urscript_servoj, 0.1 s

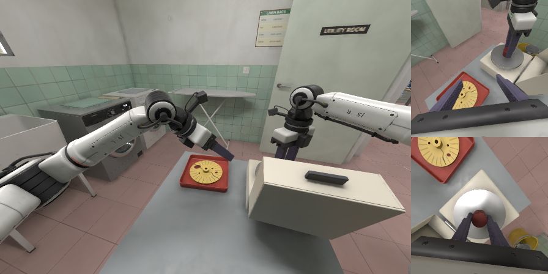R joints 103 33 -96 70 -80 95 8, 564 -225 140, 0 0 -100, 50 -87 0, 43. L joints 77 30 -59 101 -109 73 16, 570 3 209, 46 -54 -71, -76 -65 0, 100. Torso joints 269. Base. Camera 160 9 484, 87 9 -49, 10 -99 0
servoj([1.7906, 0.5677, -1.6698, 1.2273, -1.4030, 1.6539, 0.1359]) # right
rq_move(169) # right
servoj([1.3484, 0.5196, -1.0254, 1.7544, -1.9106, 1.2692, 0.2754]) # left
rq_move(55) # left
set_torso([0.269])
set_base([0.000, 0.000, 0.0000])

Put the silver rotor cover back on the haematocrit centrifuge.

servoj([1.7948, 0.5664, -1.6832, 1.2292, -1.3950, 1.6441, 0.6083]) # right
rq_move(188) # right
servoj([1.3484, 0.5195, -1.0252, 1.7532, -1.9099, 1.2691, 0.2745]) # left
set_base([0.000, 0.000, 0.0005])
